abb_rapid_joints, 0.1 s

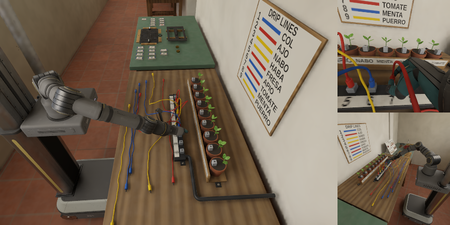R joints 55 71 48 83 12 3 -23, 642 -100 876, 29 57 -77, 91 -42 3, 3, tips 14 27 91, 15 49 92, 6 38 53. Torso joints 593. Base. Camera 547 -718 1613, 4 71 -70, 100 -6 0
MoveAbsJ [55.1,71.3,48.4,83.0,12.4,3.1,-22.7], vmax, fine, tool0;
g_MoveTo 3.3;
Set_thumb [14.4,27.3,90.7];
Set_index [15.3,48.6,91.8];
Set_middle [5.6,37.9,52.6];
Set_torso [593.5];
Set_base [0.0,0.0,0.0];

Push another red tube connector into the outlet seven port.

MoveAbsJ [55.1,72.1,48.4,82.5,12.1,3.0,-23.0], vmax, fine, tool0;
g_MoveTo 0.0;
Set_thumb [15.4,33.3,87.7];
Set_index [16.4,42.8,88.8];
Set_middle [5.6,38.0,52.1];
Set_base [0.0,-0.2,0.0];
